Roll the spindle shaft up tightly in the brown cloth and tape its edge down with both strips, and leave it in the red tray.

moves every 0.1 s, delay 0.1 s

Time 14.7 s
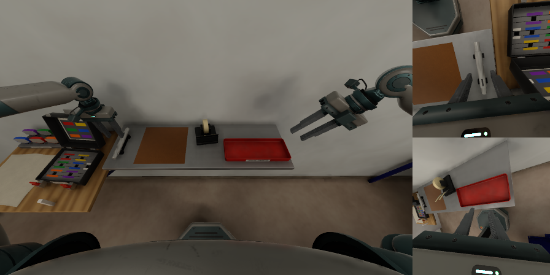C552 R587606338454589508582545466042e663567265 L385638358500600500400500500055e347546286 E500552

R458497519498496500500e481504550
R459496517498495499500e480499549
R461496516499494497500e479496548
R463495514499493495500e477490549
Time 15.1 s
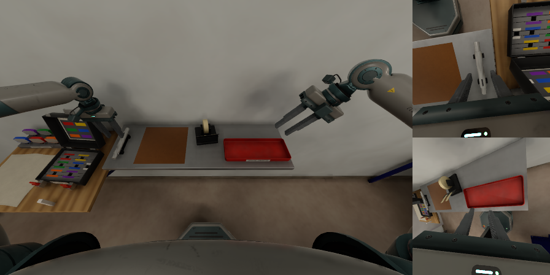C552 R574606344454589504584545469042e657567280 L385638358500600500400500500055e347546285 E500552

R466495512500491494500e476487547
R469494510500490492500e475481546
R472493509500490491500e474479544 Le501498503
R475492508501490490500e472477542
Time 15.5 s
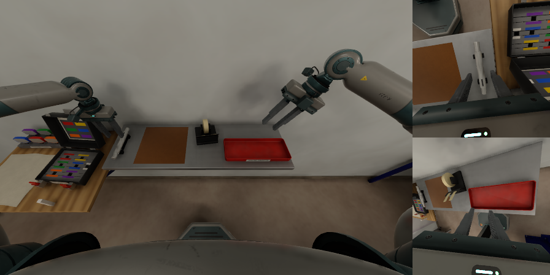C552 R563604348460592499589538477042e649562294 L385637358500600500400500500055e347546285 E500552

R478492508501490489500e472475539
R481491508502491489500e473473535
R485491508502492489500e475472531
R487490508502493489500e475471528 Le501504502
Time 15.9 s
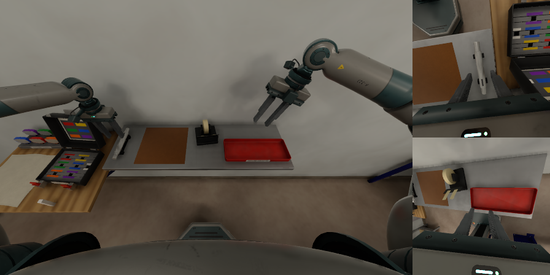C552 R556603351472596496595527487042e641555306 L385639358500600500400500500055e348546285 E500552

R490490507502494489500e477472524
R492489506502494489500e477473522
R494490506502495490500e478474519
R496490505502496490500e480475516
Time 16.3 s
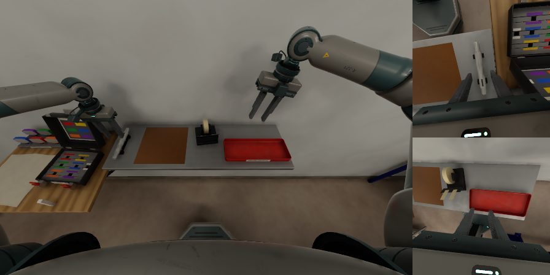C552 R552599353484599496599516494042e634545313 L385638358500600500400500500055e348546285 E500552

R498491505503497491500e482477513 Le502499504
R498491504503497492500e484479511
R499492504502497493500e486481509
R500493503501498494500
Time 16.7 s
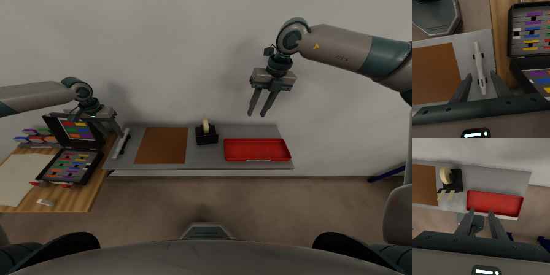C552 R551596355494600499600506499042e629538316 L385638358500600500400500500055e348546285 E500552

R501494502501499495500
R501495501501499496500
hold
hold
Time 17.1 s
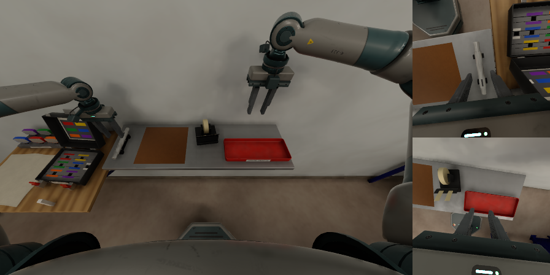C552 R551595356500600499600500500042e626535318 L385638358500600500400500500055e348546285 E500552

hold
hold
hold
L502520499
L503539498
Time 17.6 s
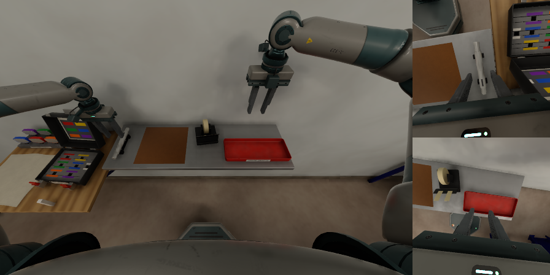C552 R551594357500600500600500500042e626534318 L385639358500600500400500500055e348546285 E500552

L503545498e507515512
L502535499
L501520499
hold
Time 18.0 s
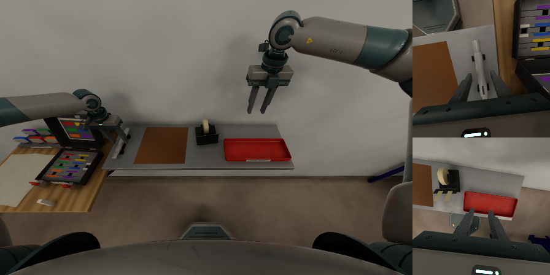C552 R551594357500600500600500500042e626534317 L386651358500600500400500500055e349550288 E500552

hold
hold
hold
L501499499500500500460
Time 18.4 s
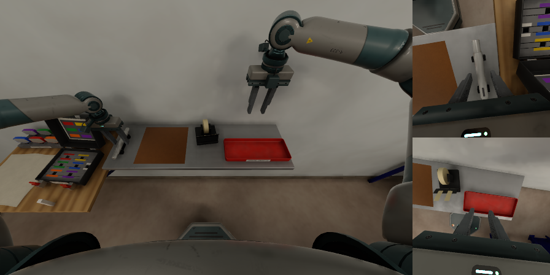C552 R551594357500600500600500500042e626534318 L386652358500600500400500500055e349550288 E500552

L501499499500500500460
L501499499500500500462
hold
L501489499
L501473499
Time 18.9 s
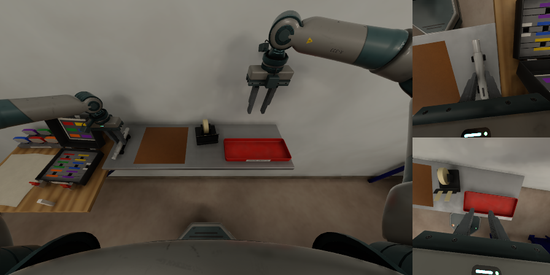C552 R551594357500600500600500500042e626534318 L386652358500600500400500500025e349550288 E500552

L513465500
L535470502
L555481503e519491529
L568490504e526493538
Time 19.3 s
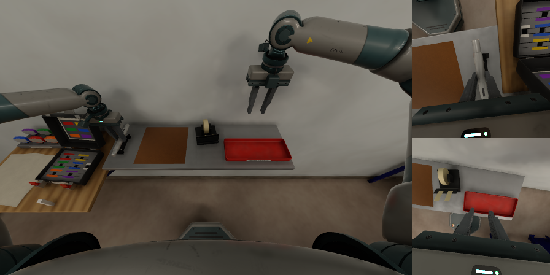C552 R551594356500600500600500500042e627534318 L394644358500600500400500499025e351548291 E500552

L572494505e529495540
L573497504e533497542
L563505502e533503539
Re499499501 L546517500e528510530
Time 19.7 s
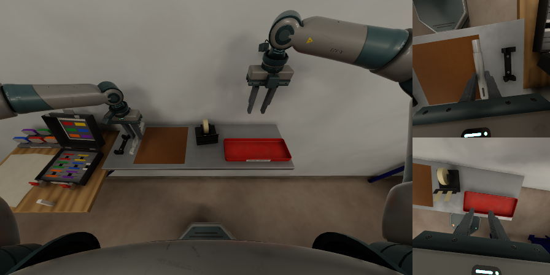C552 R551594356500600500600500500042e626534317 L416644360500600500400500499025e360546303 E500552

L528524499e520514522
L514521499e512513513
L507513499e507510508
L503505498e503506504
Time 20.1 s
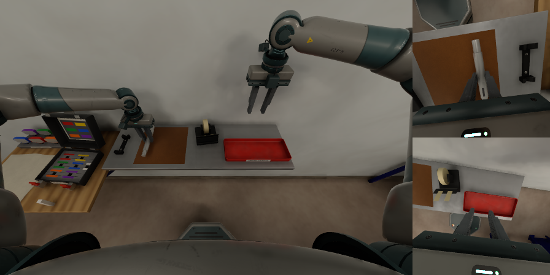C552 R551594356500600500600500500042e626534317 L423651360500600500400500500025e365550308 E500552

Le503502503
hold
hold
hold
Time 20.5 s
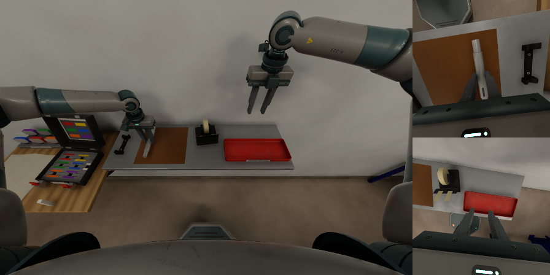C552 R551595356500600500600500500042e626534317 L424652360500600500400500500025e365551308 E500552

L500505499
L500511499
L500510499
L501505499
hold
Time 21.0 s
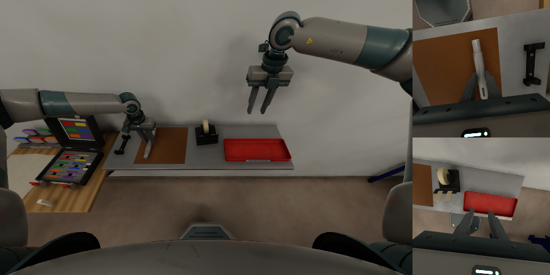C552 R551595356500600500600500500042e626534317 L423656360500600500400500500025e365553309 E500552

hold
hold
hold
L500500499500499500515
hold
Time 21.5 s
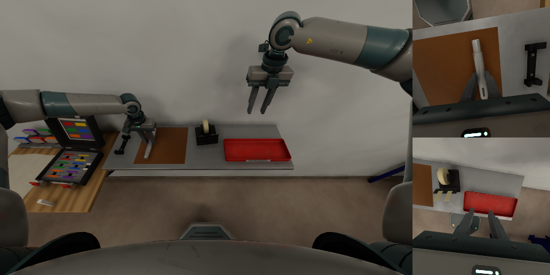C552 R551595356500600500600500500042e626534317 L424656360500600500400500500027e365553309 E500552

hold
hold
L500487499
L501466498e498483497
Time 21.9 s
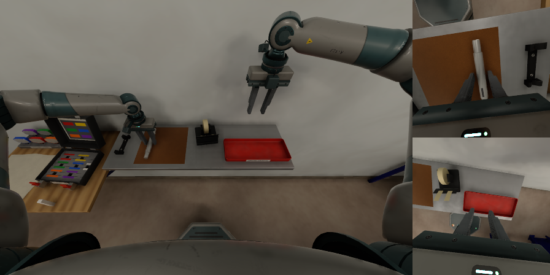C552 R551595356500600500600500500042e626534318 L423656361500600500400500499040e365553309 E500552

Re499501501 L489457498500500500482e490478490
L468467498e482484480
L458493498500500500500e481498479
L467519499e489509488
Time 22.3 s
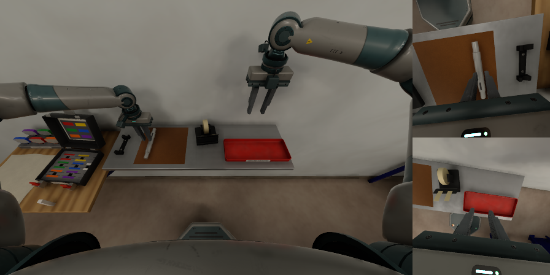C552 R551595356500600500600500500042e626534317 L418645360500600500400500499022e360547303 E500552

L483532499
L494532499
L500522499
L501512499
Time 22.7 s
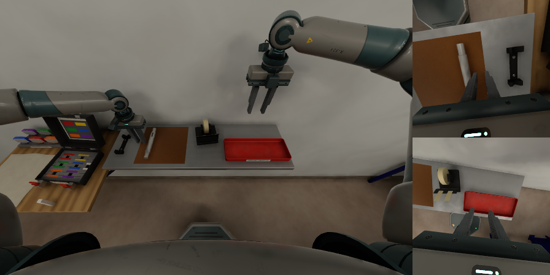C552 R551594357500600500600500500042e626534317 L412654360500600500400500499022e360552303 E500552

hold
hold
hold
hold
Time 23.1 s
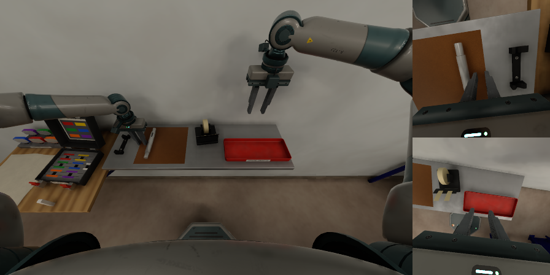C552 R551594356500600500600500500042e626534318 L412657360500600500400500499022e360552303 E500552

hold
L500500499
L500501499
L500502499
L500502499
L500503499
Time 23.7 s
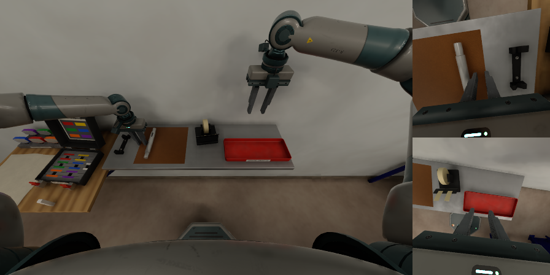C552 R551594356500600500600500500042e626534318 L412657360500600500400500499022e360553303 E500552

L500503499500500500494
L500502499
hold
hold
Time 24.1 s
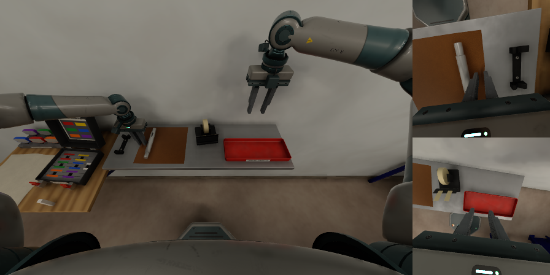C552 R551594357500600500600500500042e626534318 L412657361500600500400500499016e360553303 E500552

L500502499500500500492
L500502499500500500492
L500502498500500500495
hold
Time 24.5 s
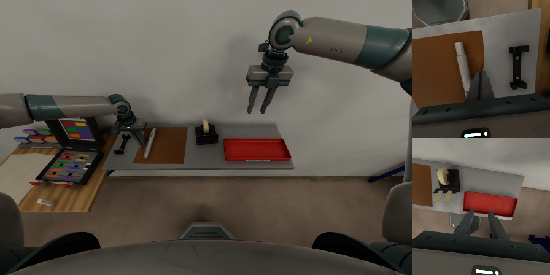C552 R551594357500600500600500500042e626534318 L412657361501600500400501499002e360553303 E500552

hold
hold
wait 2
L500494499
L500489498
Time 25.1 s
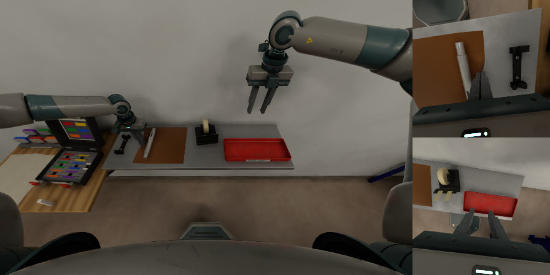C552 R551594357500600500600500500042e626534318 L412657361501600500400501499002e360553303 E500552

L503483499
L506480499
L512481498
L517483498
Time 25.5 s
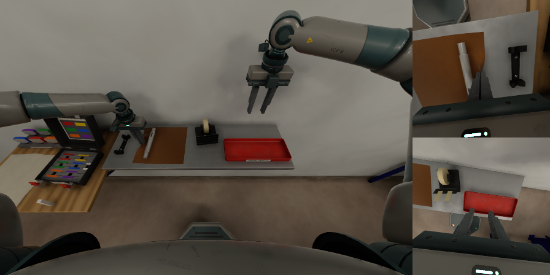C552 R551594356500600500600500500042e626534317 L413652360501600500400501499002e360550303 E500552

L524488499
L529493499
L534497499e519498520
L536499499e523499523
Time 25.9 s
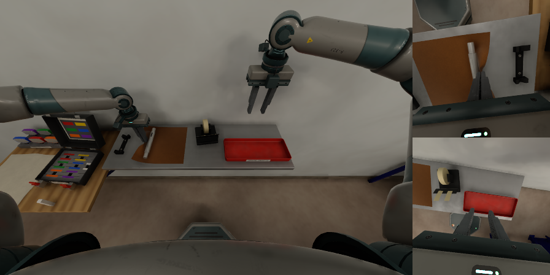C552 R551594357500600500600500500042e626534318 L421649360500600500400500499002e363549307 E500552

L536501499
L534502499
L530504498
L525505499
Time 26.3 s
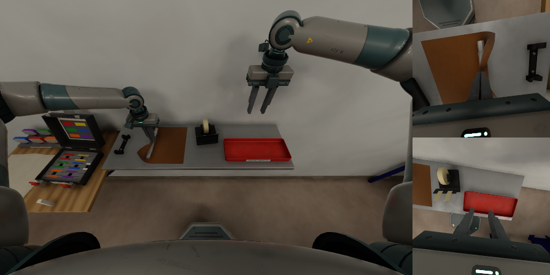C552 R551594356500600500600500500042e626534317 L432649360500600500400500499002e369549313 E500552

L519505499
L515504499
L509503499
L505501499500500500512
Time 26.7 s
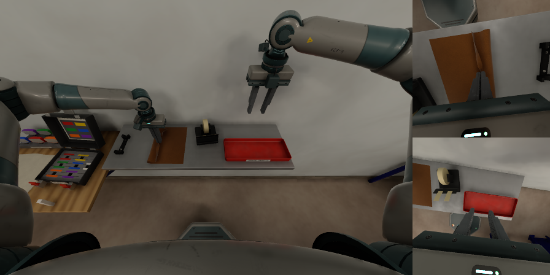C552 R551594356500600500600500500042e626534317 L438651360500600500400500499002e373551316 E500552

hold
hold
hold
L500497499
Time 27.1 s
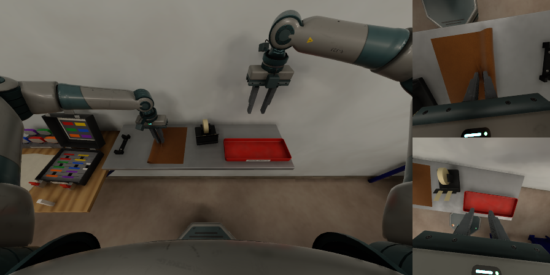C552 R551594356500600500600500500042e626534317 L439651360500600500400500499014e373551316 E500552

L502483499
L504468499
L505469499e502483501
hold
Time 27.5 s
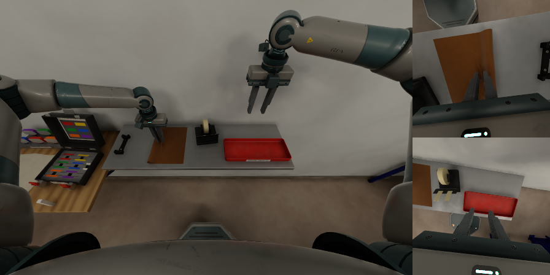C552 R551594356500600500600500500042e626534317 L439646360500600500400500499014e373547316 E500552

L502492498
hold
hold
hold
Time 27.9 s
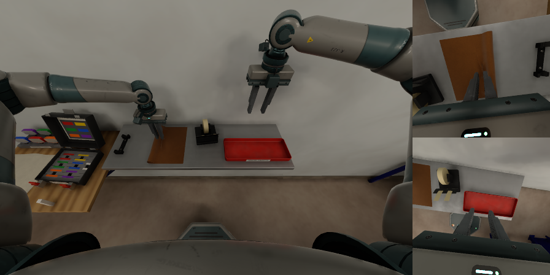C552 R551594356500600500600500500042e626534317 L440643360500600500400500499014e373546316 E500552

L499498499498490498516
L499497500496479496500
L498496500493470494500
L499496501491467492500
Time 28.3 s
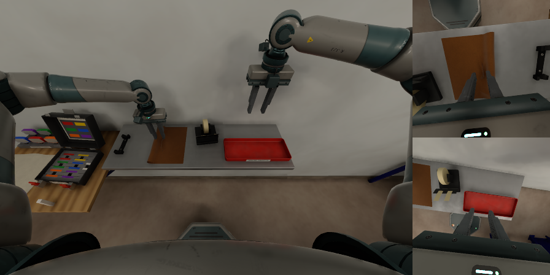C552 R551594356500600500600500500042e626534317 L440642360503600497401502486030e372547315 E500552

L499496501489466490500
L499497501487465488500e491510492
L499497500487465486500
L498498500487464484500
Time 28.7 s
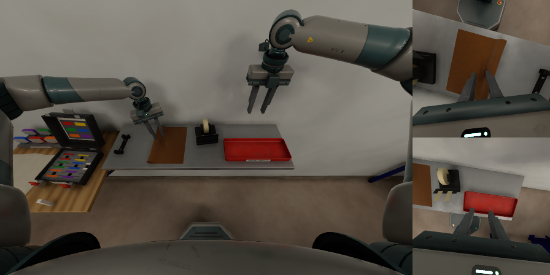C552 R551594356500600500600500500042e626534317 L439642361516598488414508450030e369550312 E500552

L498499500487464482500
L498500500487464480500
L499501501489464478500
L499502501490463476500e472524465
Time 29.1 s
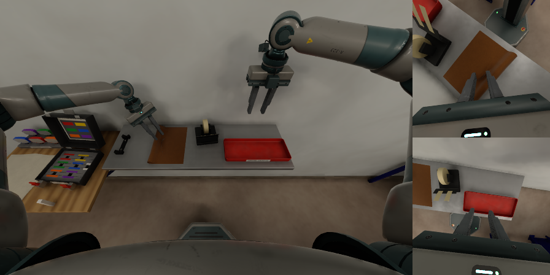C552 R551595356500600500600500500042e626534317 L439642361541590486443513419030e361556304 E500552

L499503501492462474500
L499503501494462472500
L499504500496462470500
L498504500498463469500
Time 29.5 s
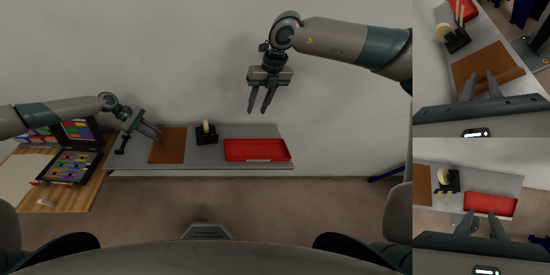C552 R551594356500600500600500500042e626534317 L439643362567574501485515402030e351565290 E500552

L497505500499471470500
L497505501500479473500
L497504501501488479500
L498503501502493486500
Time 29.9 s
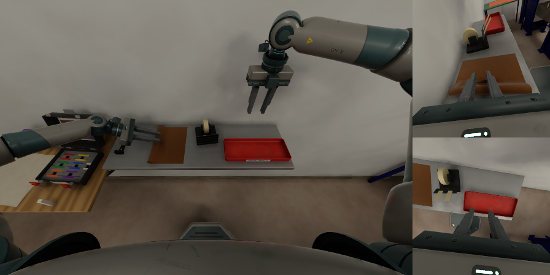C552 R551594357500600500600500500042e626534318 L439645362584550523520512403030e347576277 E500552

L499500501502496492500
hold
hold
hold
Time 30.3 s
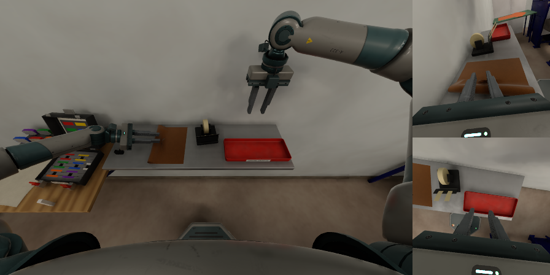C552 R551595357500600500600500500042e626534318 L438646363587541528526511404030e347579275 E500552

hold
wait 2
L502499498
L503499498
hold
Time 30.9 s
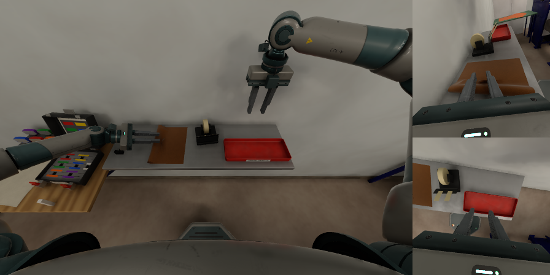C552 R551595357500600500600500500042e626534318 L438645363587541528526511404030e347579275 E500552

hold
hold
hold
L505510499500501499500
L509519500499501498500e510524505
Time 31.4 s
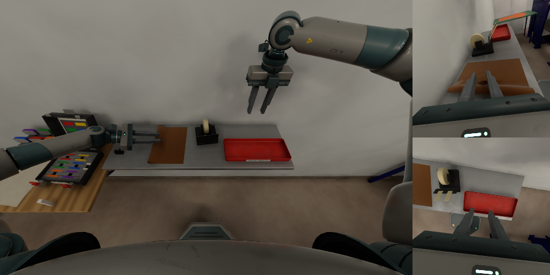C552 R551594357500600500600500500042e626534318 L439646363587541528526511404030e347580275 E500552

L509522500e511527503
L505516500e508522500
L497508499e503511497
L489502498500500502500e499504495
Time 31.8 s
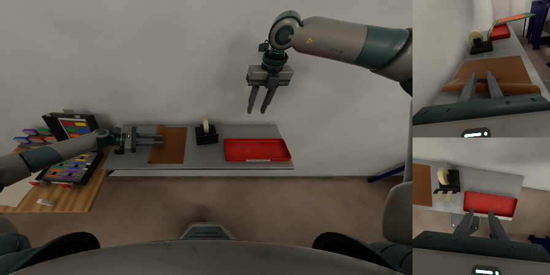C552 R551594357500600500600500500042e626534318 L440651363588539527525510404030e349587275 E500552

L480500498e497502492
L475499498e496502488
L471498498e497505488
L470497498e497504488
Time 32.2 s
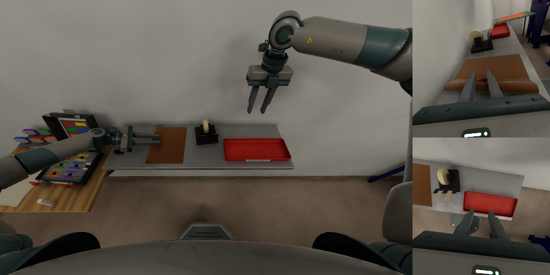C552 R551594357500600500600500500042e626534318 L434650363587540527525511404030e348587272 E500552

L473497498e497503489
L478498498e498503492
L491501498e501507495
L504504498
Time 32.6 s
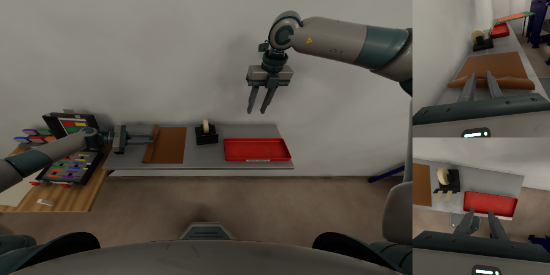C552 R551594357500600500600500500042e626534318 L427649363587540527525511404030e347588269 E500552

L517507499
L525508499
L531510499500500500500
L534510499
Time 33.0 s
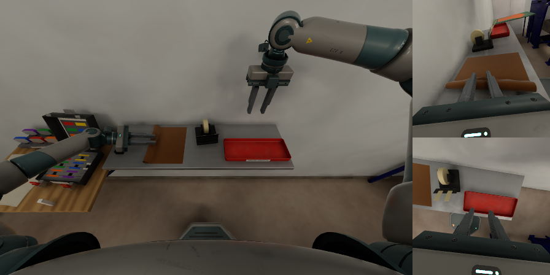C552 R551594357500600500600500500042e626534318 L433650363588540527525510404030e349591270 E500552

L537510499500499498500
L537510498500499496500
L536509498500500494500
L534507498500500494500
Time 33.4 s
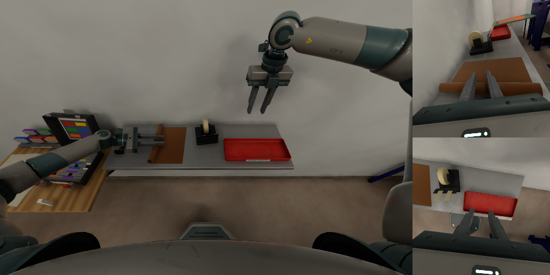C552 R551595357500600500600500500042e626534318 L445652363589536528526510404030e352596272 E500552

L530507498500500495500e515524504
L525506498499500496500
L517506498499500497500
L509504498
